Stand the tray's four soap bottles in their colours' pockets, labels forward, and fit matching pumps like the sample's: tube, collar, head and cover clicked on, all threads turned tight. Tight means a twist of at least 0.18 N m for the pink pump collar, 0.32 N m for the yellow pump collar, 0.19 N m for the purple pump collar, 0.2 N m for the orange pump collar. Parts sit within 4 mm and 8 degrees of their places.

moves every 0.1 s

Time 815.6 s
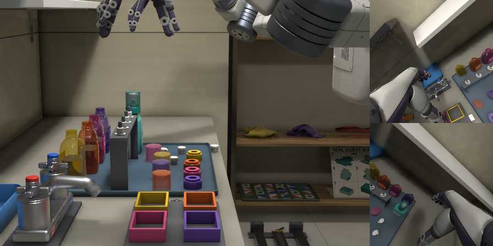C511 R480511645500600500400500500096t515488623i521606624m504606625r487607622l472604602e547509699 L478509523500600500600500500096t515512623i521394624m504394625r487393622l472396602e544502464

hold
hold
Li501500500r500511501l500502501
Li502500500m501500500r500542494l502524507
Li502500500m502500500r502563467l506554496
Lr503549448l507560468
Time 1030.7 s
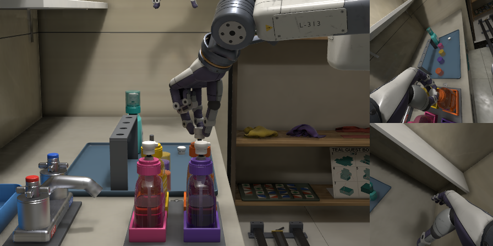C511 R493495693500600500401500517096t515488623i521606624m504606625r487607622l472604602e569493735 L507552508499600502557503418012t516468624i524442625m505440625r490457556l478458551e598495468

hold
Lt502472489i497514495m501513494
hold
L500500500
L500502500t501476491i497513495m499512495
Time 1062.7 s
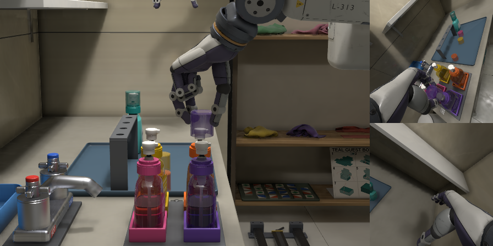C511 R494495693500600500401500517096t515488623i521606624m504606625r487607622l472604602e570492736 L507542482499600501579501439029t515476624i524433625m505433625r490457556l478459551e605498469

L500505499
L500510498
L500516498
L499519499
L499521500
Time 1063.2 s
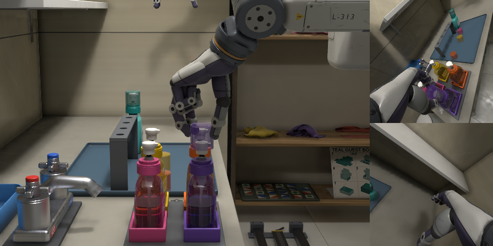C511 R494495693500600500401500517096t515488623i521606624m504606625r487607622l472604602e570492736 L506548481499600501579501439029t515477624i524433625m505432625r490457556l478459551e605498469

L500520500
L501518500
L500516500
L500514500
L501517500
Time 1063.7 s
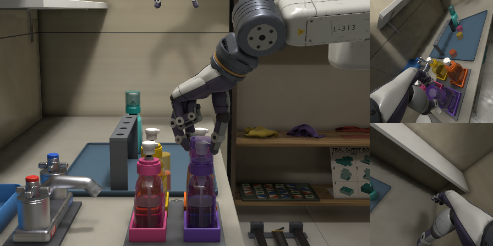C511 R494495694500600500401500517096t515488623i521606624m504606625r487607622l472604602e570492736 L506553482498600501579502439030t515477624i524433625m505433625r490457556l478459551e605497469

hold
hold
L501515499
hold
hold
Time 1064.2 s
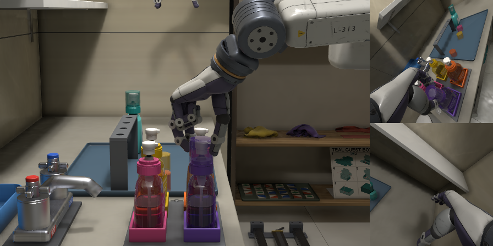C511 R494495694500600500401500517096t515488623i521606624m504606625r487607622l472604602e570492736 L506554482497600501580502440030t514478624i524434625m505433624r490457556l478459551e605497469

L501508499
L501503499
L501500499500499498500
L501497499501497499500
L501497500501494500500
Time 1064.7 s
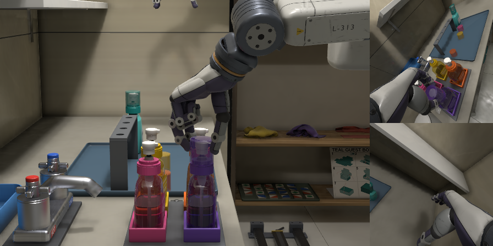C511 R494495693500600500401500517096t515488623i521606624m504606625r487607622l472604602e570493736 L506553481499600501581501441030t515478624i524433625m505433625r490457556l478459551e605497469

L501497500501492501500
L500497500501491502500e509505502
L500497500500492502500
L500498500500495501500
hold
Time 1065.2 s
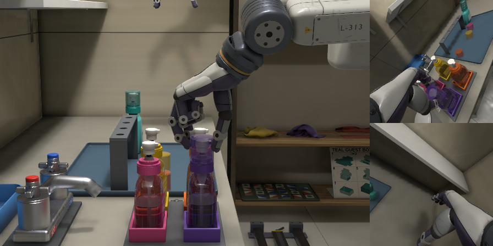C511 R494495693500600500401500517096t515488623i521606624m504606625r487607622l472604602e570492736 L507552481497600502587504451030t515478624i524433625m505433625r490457556l478459551e609499469

hold
hold
hold
hold
hold
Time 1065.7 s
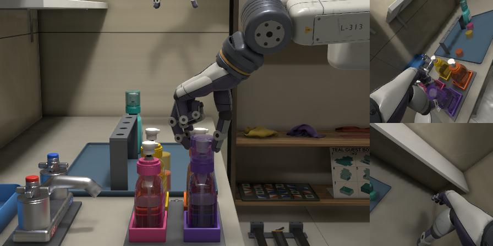C511 R494495693500600500401500517096t515488623i521606624m504606625r487607622l472604602e570492736 L507552481497600502587503451030t515478624i524433625m505433625r490457556l478459551e609499469

L500501501
L500503500t503471491i498514496m500513495
L500503500t501490498i499505499m500505499
Lt500501500i500499500m500499500
Lt500503500i500497500m500497500
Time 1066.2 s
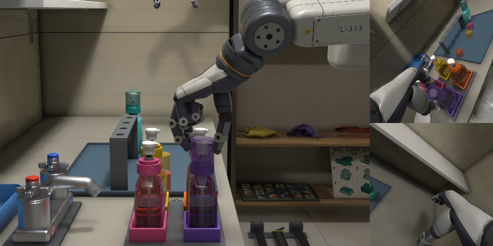C511 R494495693500600500401500517096t515488623i521606624m504606625r487607622l472604602e570492736 L507553481497600502587504451034t515480624i524432626m505431625r490457556l478459551e609498469

Lt500504500i500495500m500495500
Lt500504500i500492500m500492500r500500503l500500503
Lt500502500i499495500m501495500r500501504l500501503
Lt501500500r500502507l501502506
L500499500t500502500i500496500m501496500r500501504
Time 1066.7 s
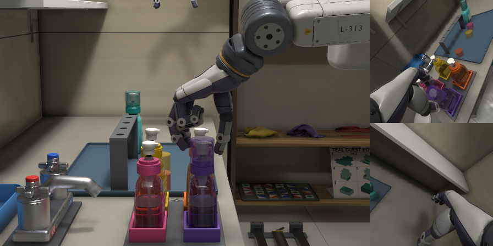C511 R494495693500600500401500517096t515488623i521606624m504606625r487607622l472604602e570492736 L507553481497600502587503451044t515483624i524424625m506424625r490459562l478460556e609498469

L500491500r500499503l500500503
L500481501500499500500t500502500i500497500r500500502l500500502
L500471504500498500500r500500502
L498468510500496500500
L494473525500492500500r500501501l501500501
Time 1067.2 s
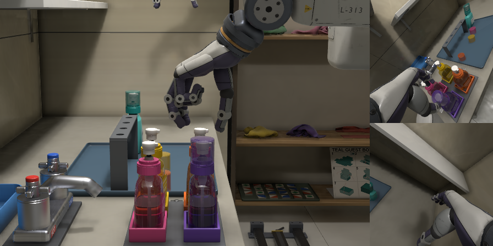C511 R494495693500600500401500517096t515488623i521606624m504606625r487607622l472604602e570492736 L506544483497600502588504453050t515486624i524421625m506420625r490459565l478461559e609498469

L489483541500487500500r500501501e494493498
L487497556500481500500e486493498
L486507563500477500500r500500501e477492497
L488514566500474500500e469491496
L491519564501473499500e455492498
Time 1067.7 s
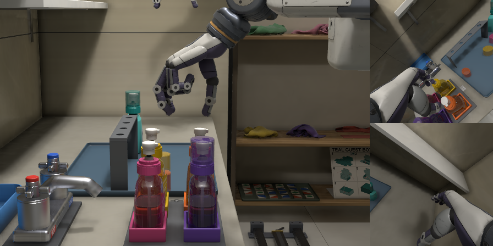C511 R494495693500600500401500517096t515488623i521606624m504606625r487607622l472604602e570493736 L501543510497600500599503486050t515486624i524421625m506420625r490460566l479461560e601494468

L492520561501471500500
L492522559500470500500
L492524560500468501500
L492526563500466501500
L492528567501465500500
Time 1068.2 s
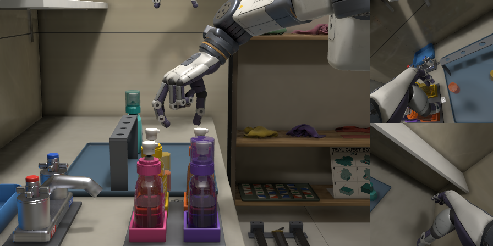C511 R494495693500600500401500517096t515488623i521606624m504606625r487607622l472604602e569493735 L498555539498600499594503535050t515486624i524421625m506420625r490459566l479461560e565489473

L492529568501465500500e390504567
L491529569501465500500e402512579
L490527569500466500500e418520588
L489525569500468499500e437526589
L486522570500471500500e453528586
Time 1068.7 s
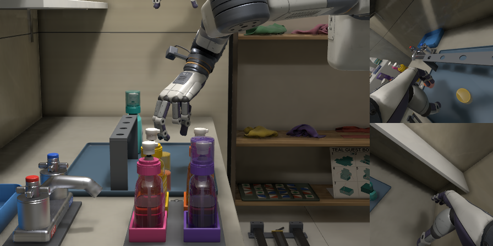C511 R494495693500600500401500517096t515488623i521606624m504606625r487607622l472604602e569493736 L493568571499600498561502579050t515486624i524421625m506420625r490459566l479461560e523496509

L483520570501475500500e466524584
L479516569501479500500e475512582
L476512564501484500500e483506576
L475507553500491500500e491502562
L480506538
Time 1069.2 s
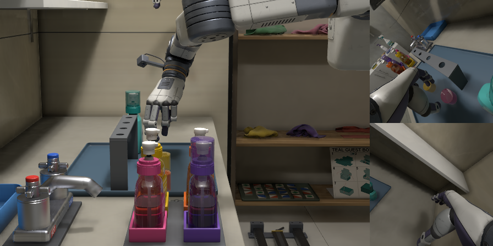C511 R494495694500600500401500517096t515488623i521606624m504606625r487607622l472604602e570493736 L483574600500600498538502593050t515486624i524421625m506420625r490459566l479461560e512502546

L487508521
L494510508
hold
hold
hold
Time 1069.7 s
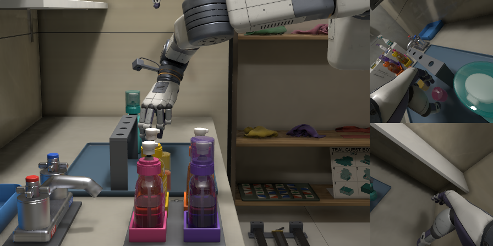C511 R494495693500600500401500517096t515488623i521606624m504606625r487607622l472604602e570493736 L481577604500600499538501592050t515486624i524421625m506420625r490459566l479461560e512504553

hold
hold
hold
L499508499
L499515499t500495500i500505500m500505500
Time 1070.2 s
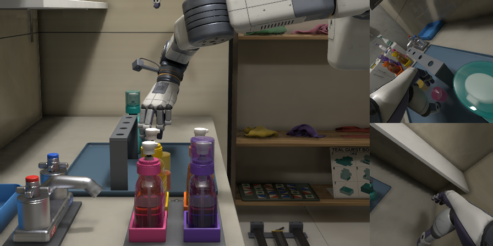C511 R494495693500600500401500517096t515488623i521606624m504606625r487607622l472604602e570493736 L481578603500600499538501592050t515485624i524421625m506421625r490459566l479461560e512505552

L500520499
L500519499t500495500i500505500m500505500
L500513500t500496500i500505500m500505500
Lt500496500i500505500m500505500
Lt500496500i500505500m500505500
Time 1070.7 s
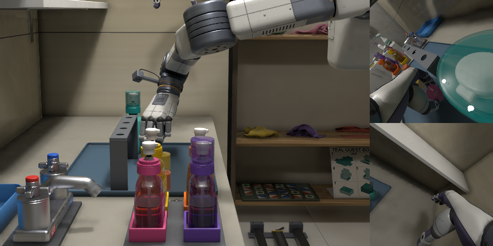C511 R494495693500600500401500517096t515488623i521606624m504606625r487607622l472604602e570493736 L481584603500600499538501592035t515479625i524429626m506429625r490459566l479461560e513509554

Lt500501500i500501500m500505500
Lt500499500i500502500m500501500
Lt501484497i499508498m500506498r500500498l500500499
Lt503470491i498514496m500511495r500500497l500500497
L501497499t504463486i498518494m499516493r500500497
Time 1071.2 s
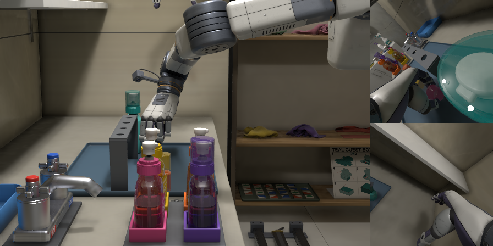C511 R494495693500600500401500517096t515488623i521606624m504606625r487607622l472604602e570493736 L481584603500600499538501592030t515476624i524431625m506432625r490460564l479460558e513509554

L503492499i498518494m499516493r500500497l501500497
L510484494t503465487i498520494m499518493r500500497
L520476487r500500497l501499498e498486478
L525469474m500517493r500500497l500500498e498477466
L525462461e498457460
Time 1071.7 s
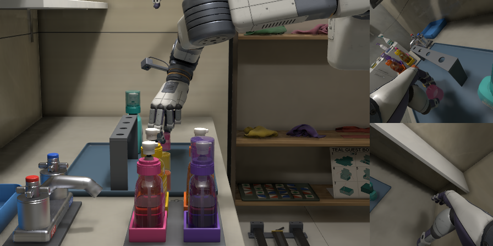C511 R494495693500600500401500517096t515488623i521606624m504606625r487607622l472604602e570493736 L487576599499600499538501592029t515476624i525432625m505432625r490460560l479460554e512504546

L519460449500500500500t503465486r500499497l500500498e502448453
Re500499500 L512461443e509454445
L505465439e517468439
L499468437r499499499l500499499e523476438
L495471435e528480441
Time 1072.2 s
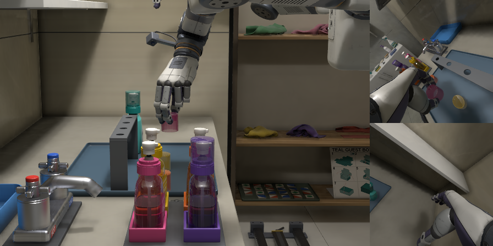C511 R494495693500600500401500517096t515488623i521606624m504606625r487607622l472604602e570493736 L492559573499600499538501592029t515476624i525432625m506432625r490459557l479460552e517485520

L492472435e533481442
L491474434r500499499l500499499
L490475434
L490478433
L489479433e543496458
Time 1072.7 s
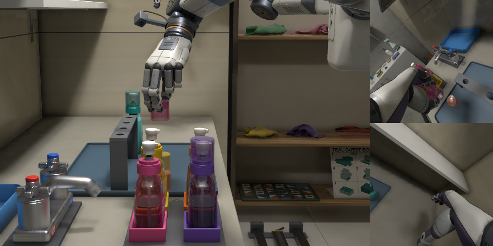C511 R494495693500600500401500517096t515488623i521606624m504606625r487607622l472604602e570493736 L487546538500600499539501592029t515476624i525432625m506432625r490458556l478458551e535480494

L490481433
L490482432
L493485432
L494486431
L497490431
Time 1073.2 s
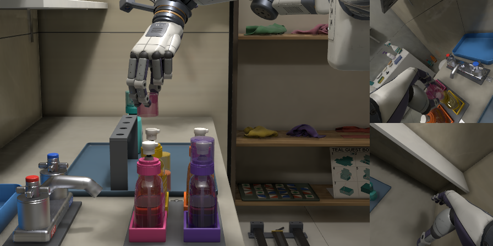C511 R494495693500600500401500517096t515488623i521606624m504606625r487607622l472604602e570493736 L483539510500600499538501592029t515476624i525432625m506432625r490458556l478458551e555482478

L500493431
L503498437
L506504448
L506509464499500500500
L503513482
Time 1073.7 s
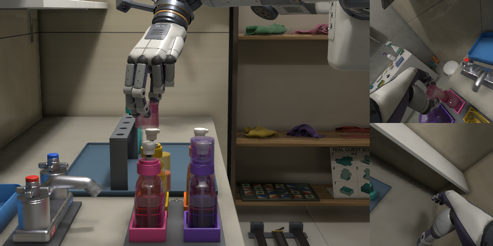C511 R494495693500600500401500517096t515488623i521606624m504606625r487607622l472604602e570493736 L484538483500600499538501592029t515476624i525432625m506432625r490458556l478458551e570487471

L501512494
L500508500
hold
hold
hold
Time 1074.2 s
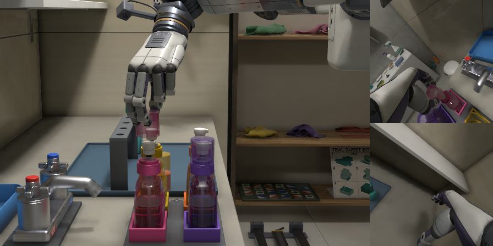C511 R494495693500600500401500517096t515488623i521606624m504606625r487607622l472604602e570493736 L485542481500600498538502592029t515476624i525432625m506432625r490458556l478458551e571488471

hold
hold
hold
L500505500
L501511499
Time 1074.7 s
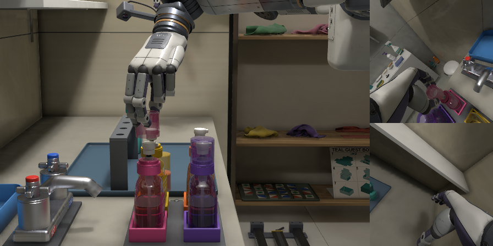C511 R494495693500600500401500517096t515488623i521606624m504606625r487607622l472604602e570493736 L485543481500600498538502592029t515476624i525432625m506432625r490458556l478458551e571488471

L501517499
L500520499
L500521500
L500520500
L500518500
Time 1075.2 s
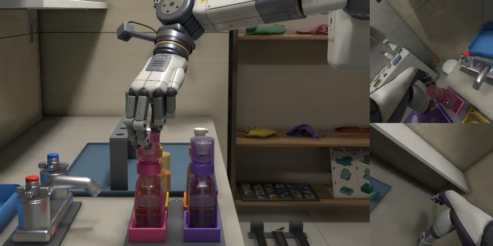C511 R494495693500600500401500517096t515488623i521606624m504606625r487607622l472604602e570493736 L485552481500600498539502592030t515476624i525432625m506432625r490458556l478458551e570489471

L500515500
L500513500
L500516500
L500517499
hold
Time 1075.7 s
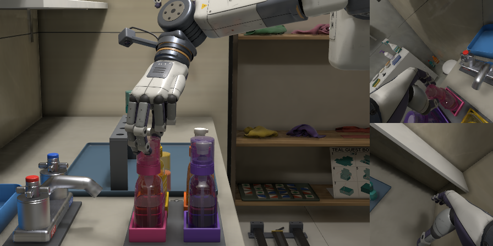C511 R495495694500600500401500517096t515488623i521606624m504606625r487607622l472604602e570493736 L485553481498600498538503592030t514476624i525432625m506431624r490458556l478458551e569489472

L500515499
L500515499501500498500
hold
hold
L500508499
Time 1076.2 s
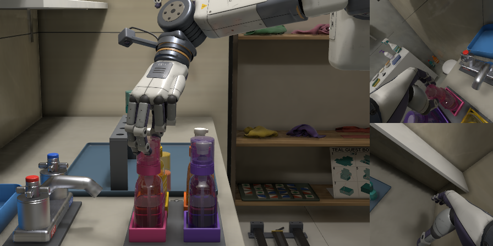C511 R495495694500600500401500517096t515488623i521606624m504606625r487607622l472604602e570493736 L485553481498600498538502592030t514476624i525432625m506432624r490458556l478458551e570489472

L500502499
L499499500500498499500
L499497501499496500500
L500497501498493500500
L500497501498493500500
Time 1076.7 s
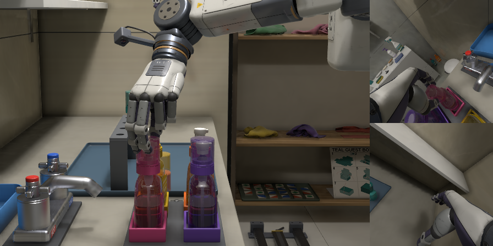C511 R494495693500600500401500517096t515488623i521606624m504606625r487607622l472604602e570493736 L485553481499600497532503595030t514476624i525432625m506431625r490458556l478458551e569489472

L499497501499495500500
hold
L500499500500499500500
hold
hold
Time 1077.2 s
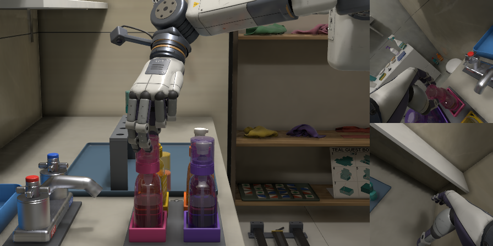C511 R494495693500600500401500517096t515488623i521606624m504606625r487607622l472604602e569493736 L484552481499600497529503596030t514476624i525432625m506431625r490458556l478458551e567488473

L500501501
L500502501t503472491i497514496m500514495
L500502500t501490498i499505499m500505499
Lt500501500i500499500m500499500
Lt500503500i500497500m500497500
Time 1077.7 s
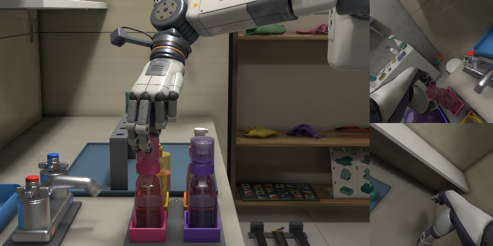C511 R494495693500600500401500517096t515488623i521606624m504606625r487607622l472604602e570493736 L485553481499600496529504596034t514479624i525430626m506430625r490458556l478458551e567488473

L500501500t500504500i500495500m500495500
Lt501505500i499494500m500493500r500500503l501502502
Lt501503500r500501504l500501503
Lt501501500i499498500m500499500r500502507l501502506
L500499500t500503500i500496500m500497500r500500504l500500504
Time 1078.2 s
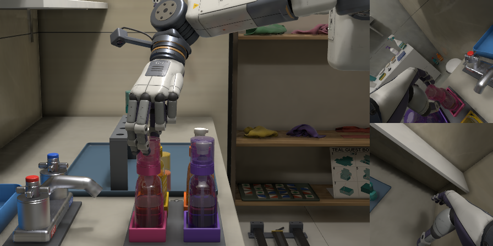C511 R494495693500600500401500517096t515488623i521606624m504606625r487607622l472604602e570493736 L485553481499600496529504596045t515483624i524424626m506423625r490459560l478460555e567488473

L500492501i500497500m500498500r500500503l500500502
L500483501r500500502l500500502
L501472504500504500500r500500502
L501467508500509500500r500500502
L503469519500515500500l501500501
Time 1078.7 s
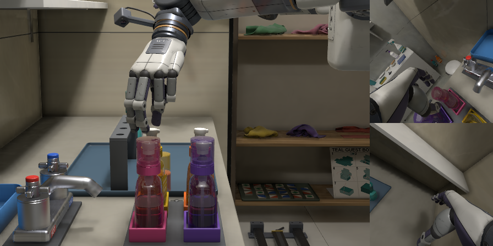C511 R494495693500600500401500517096t515488623i521606624m504606625r487607622l472604602e570493736 L485542483499600497536504593050t514486624i524421626m506421625r490459565l478460558e569488472

L505477531500522500500r500501501
L511489546500532500500
L516499555501541500500l500501501
L521510560501549499500
Re500500499 L523518560501553499500e531511494
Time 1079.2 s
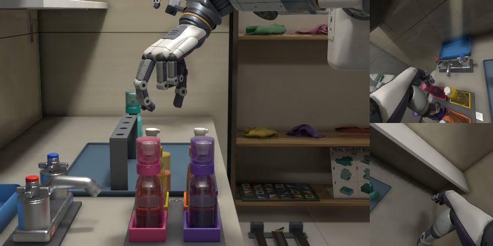C511 R494495693500600500401500517096t515488623i521606624m504606625r487607622l472604602e570493736 L491540506498600498583503556050t515486624i524421626m506421625r490460566l478461560e578490470

L521527558501556499500e527511496
L516533556501557499500e518507499
L507540553501556499500e501500500
L499545549501552500500
L489550543501547499500
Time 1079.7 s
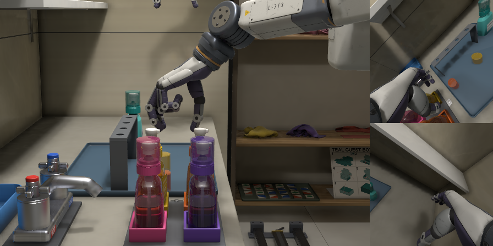C511 R494495693500600500401500517096t515488623i521606624m504606625r487607622l472604602e570492736 L496557531498600500596502471050t515486624i524421626m506421625r490460566l478461560e581491469

L482550537501540499500
L478545529501529500500
L480538521501518500500
L487529512
L494520505500503500500
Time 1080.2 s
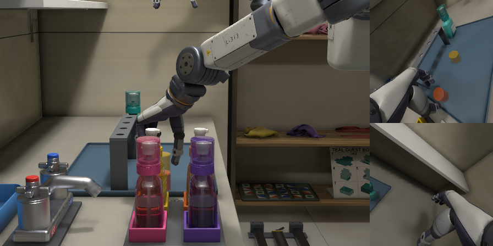C511 R493495693500600500401500517096t515488623i521606624m504606625r487607622l472604602e570492736 L488575543499600501580501439050t515486624i524421626m506421625r490460566l478461560e561490475

L499511501
hold
hold
hold
hold
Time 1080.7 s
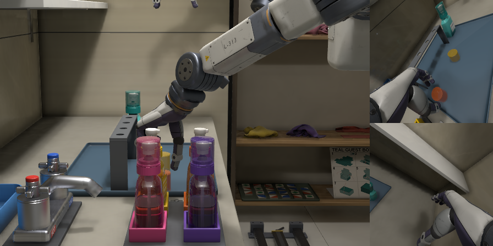C511 R494495693500600500401500517096t515488623i521606624m504606625r487607622l472604602e570492736 L488577543499600501579501439050t515486624i524421626m506421625r490460566l478461560e559491476

L500508499
L500515499t500495500i500505500m500505500
L500521499
L500519500t500495500i500506500m500505500
L500513500t500496500i500506500m500505500
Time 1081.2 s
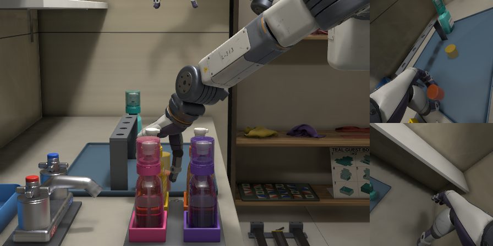C511 R494495693500600500401500517096t515488623i521606624m504606625r487607622l472604602e570492736 L488583542499600501579501439040t515481624i524426626m506426625r490460566l478461560e557492477

Lt500496500i500506500m500505500
Li500506500m500505500
Lt500501500i499502500m500505500
Lt501494499i499505499m500503499
Lt502478495i498510497m500508497r500500498l501499498
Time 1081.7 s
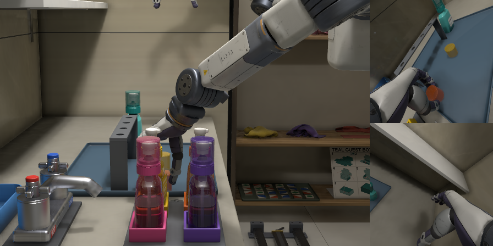C511 R494495693500600500401500517096t515488623i521606624m504606625r487607622l472604602e570492736 L488584542499600501579501439033t515480624i524432626m506432625r490460566l479461560e556493477

Lt503465489i498516495m500513494r500500497
L501496499t504463487i498518494m500515494r500500497l501500497
L502489497i498520493m499517493r500500497l501500497
L506477491r500500497
L511465483r500500497l500500498
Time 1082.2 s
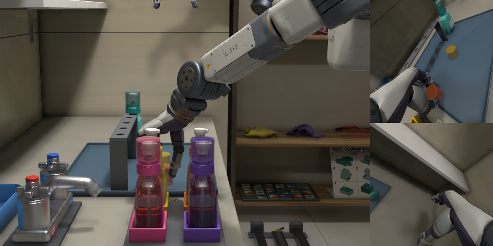C511 R493495693500600500401500517096t515488623i521606624m504606625r487607622l472604602e570492736 L489579540499600501579501439029t515476624i525433625m505433625r490460561l479461555e559492476

L516452475t504465487r500500497l500500498
L519443472
L520439470r500499497l500499498
L519438469
L519440465e549513495
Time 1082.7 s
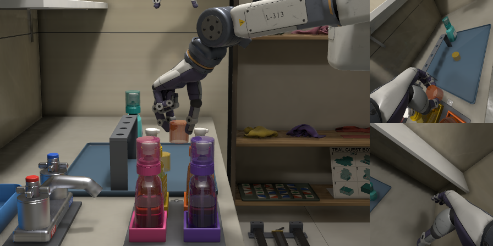C511 R494495693500600500401500517096t515488623i521606624m504606625r487607622l472604602e570492736 L497555528498600501579502439029t515476624i525433625m505433625r490459557l479460552e584492469

L520446459r499499499l500499499e546514497
L520460457e539515500
L519478459
L513495469r500498499l500499499
L507508482
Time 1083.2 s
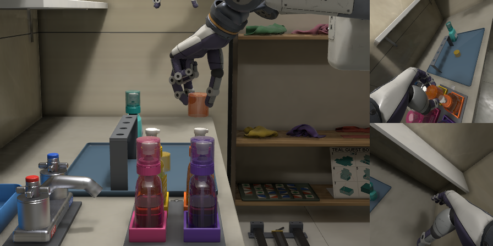C511 R494495693500600500401500517096t515488623i521606624m504606625r487607622l472604602e570492736 L506539509499600501579502439029t515476624i525433625m505433625r490457556l478458551e601497468

L502511493
L500508499
hold
hold
hold
